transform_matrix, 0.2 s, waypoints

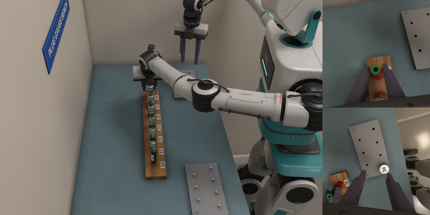R 398 -272 179, 0 0 -100, -96 26 0, 49. L 567 -195 80, 8 -49 -87, -99 -15 0, 31. Base. Camera 416 1013 991, 6 -76 -65, -100 -8 0
right matrix: -0.264 -0.965 0.001 0.398 -0.965 0.264 0.004 -0.272 -0.004 0.000 -1.000 0.179; gripper: 0.049
left matrix: 0.131 -0.988 0.079 0.567 -0.856 -0.153 -0.494 -0.195 0.500 -0.003 -0.866 0.080; gripper: 0.031
base: 0.000 0.000 0.000

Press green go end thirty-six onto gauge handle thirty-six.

right matrix: -0.264 -0.965 0.001 0.398 -0.965 0.264 0.003 -0.272 -0.004 0.000 -1.000 0.178
left matrix: 0.130 -0.988 0.079 0.568 -0.857 -0.152 -0.492 -0.196 0.499 -0.004 -0.867 0.091
